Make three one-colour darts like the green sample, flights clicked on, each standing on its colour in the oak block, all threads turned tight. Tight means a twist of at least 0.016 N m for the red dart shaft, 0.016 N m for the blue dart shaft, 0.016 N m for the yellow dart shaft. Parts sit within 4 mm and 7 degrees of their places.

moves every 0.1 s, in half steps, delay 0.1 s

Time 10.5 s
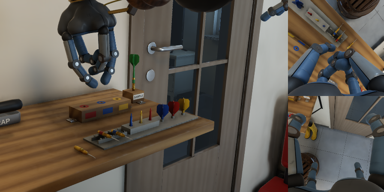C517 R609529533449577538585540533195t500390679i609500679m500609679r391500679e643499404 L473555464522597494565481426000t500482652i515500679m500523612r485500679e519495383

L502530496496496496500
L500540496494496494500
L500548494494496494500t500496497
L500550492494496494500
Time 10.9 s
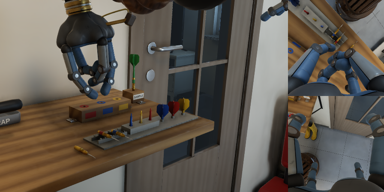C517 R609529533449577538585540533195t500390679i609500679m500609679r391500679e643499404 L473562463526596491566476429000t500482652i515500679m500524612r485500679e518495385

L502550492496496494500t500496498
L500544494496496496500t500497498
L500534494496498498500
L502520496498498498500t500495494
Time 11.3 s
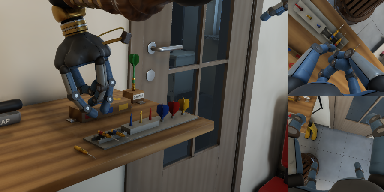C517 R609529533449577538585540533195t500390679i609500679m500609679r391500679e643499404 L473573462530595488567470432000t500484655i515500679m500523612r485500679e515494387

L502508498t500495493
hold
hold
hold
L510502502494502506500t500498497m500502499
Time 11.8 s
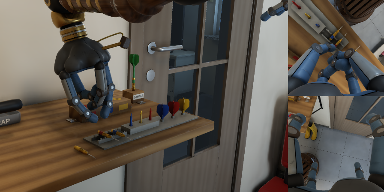C517 R609529533449577538585540533195t500390679i609500679m500609679r391500679e643499404 L474575462531594488567469433000t500482651i515500679m500523612r485500679e515493388

L522508506488502512500t500497497
L534514512484502518500
L540518515480502520500t500497496
L534520510484500516500t500497496
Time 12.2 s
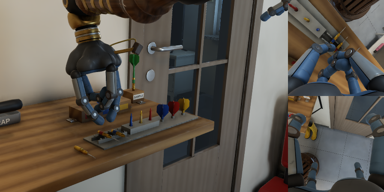C517 R609529533449577538585540533195t500390679i609500679m500609679r391500679e643499404 L479578464520595476570469435000t500482651i515500679m500524611r485500679e517493392

L522522504490500510500t500496496
L510522500t500496496
L504518500
L500512498t500498497
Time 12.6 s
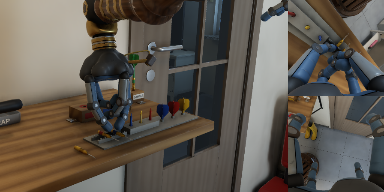C517 R609529533449577538585541533195t500390679i609500679m500609679r391500679e643499404 L482583465515594471571469437000t500482651i515500679m500523612r485500679e517492394

L500508498m500502499
hold
Lt500497497
hold
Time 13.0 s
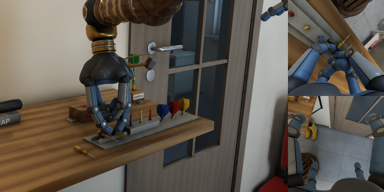C517 R609529533449577538585540533195t500390679i609500679m500609679r391500679e643499404 L482584465515595471571469437000t500482650i515500679m500523611r485500679e517492394

Lt500497497
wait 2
L502500500
Lt500496496
L502498498
hold
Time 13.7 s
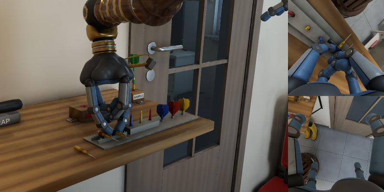C517 R609529533449577538585540533195t500390679i609500679m500609679r391500679e643499404 L482584465515595471571469437000t500482651i515500679m500524611r485500679e517492394

Lt500496496
L500498498t500498497
Lt500498498
hold
L500498498t500498497
Lt500498497
Lt500497497
Lt500497497
hold
Li498500500r502500500
Lt500496496
hold
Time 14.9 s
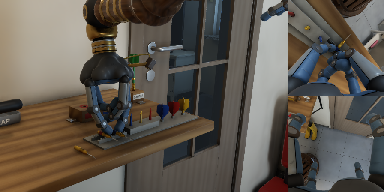C517 R609529533449577538585540533195t500390679i609500679m500609679r391500679e643499404 L482584465515595471571469437000t500482650i515500679m500524611r485500679e517492394

Li498500500r502500500
Lt500496496r502500500
Lt500498497i497500499r503500499
Lt500498498i496500498r504500498
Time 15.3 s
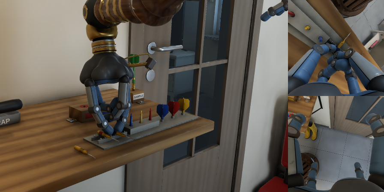C517 R609529533449577538585540533195t500390679i609500679m500609679r391500679e643499404 L482584465515595471571469437000t500482650i513500680m500523611r487500680e517492394

Li496500498r504500498
Lt500498497i496500498r504500498
Lr504500498
Lt500497497i496500498
Lt500497496r504500498
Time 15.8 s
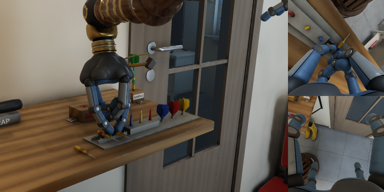C517 R609529533449577538585540533195t500390679i609500679m500609679r391500679e643499404 L482584465515595471571469437000t500482649i512500679m500524611r489500679e517492394

hold
L500494498
L500488498
L500480498502500502500
L500470500504500502500t500497497i498500499
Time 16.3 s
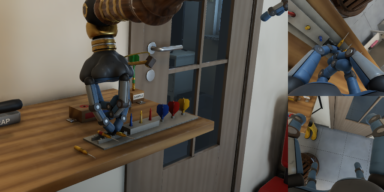C517 R609529533449577538585540533195t500390679i609500679m500609679r391500679e643499404 L482583465515595472571470436000t500482649i509500678m500524610r492500678e517492394

L502460504508500506500t500496496
L502454508514502514500t500497496
L502452512520502520500t500497497
R502498498 L502450518526502524500
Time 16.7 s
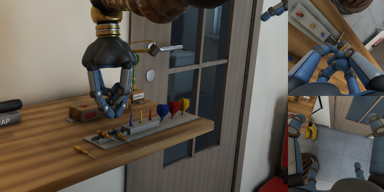C517 R609529533449577538585540533195t500390679i609500679m500609679r391500679e643499404 L482574467508598480572481434000t500482648i509500678m500524611r492500678e521494388

L502452524528502526500t500497497
L502460528530504526500
L498472536530504528500
L495484544530502528500
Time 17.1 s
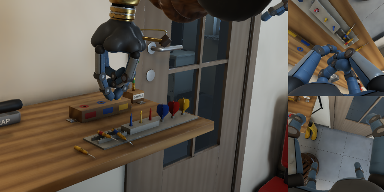C517 R609529533449577538585541533195t500390679i609500679m500609679r391500679e643499404 L481565474488599501572509431000t500482648i509500678m500524610r492500678e528498377

L497490548530502526500
L497494550530502528500t500496496
L497496552530502528500
L497498552532504528500t500496496
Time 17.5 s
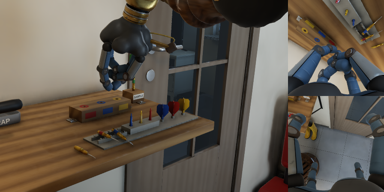C517 R609529533449577538585540533195t500390679i609500679m500609679r391500679e643499405 L479562487467591524565541436000t500482649i509500678m500524610r492500678e534499370

L495498550532504528500t500496496
L493498548532504528500
L489498548532504528500t500498498
L483502546532502528500
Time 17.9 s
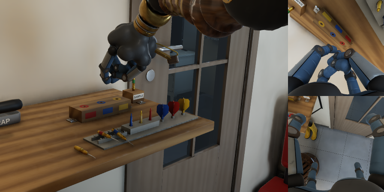C517 R609529533449577538585540533195t500390679i609500679m500609679r391500679e643499404 L477561499450575544553567447000t500482649i509500678m500523610r492500678e536499367

L473506540530502526500
L468506534530504526500
L472506526526504522500t500497497
L480506518518502516500
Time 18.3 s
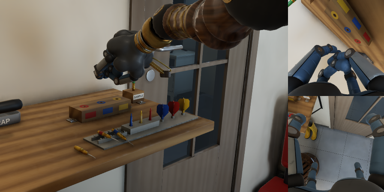C517 R609529533449577538585540533195t500390679i609500679m500609679r391500679e643499405 L471562507440556557539583460000t500482649i509500678m500524610r492500678e536499367

L488502510510502510500
L496500502
hold
hold
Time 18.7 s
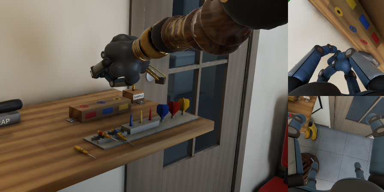C517 R609529533449577538585540533195t500390679i609500679m500609679r391500679e643499404 L469562510437549561534587465000t500482649i509500678m500524610r492500678e535499368

Lt500496496
L500500496
L504502486496500494500
L508504472488498488500t500498498
L515504450478496482500m500502500
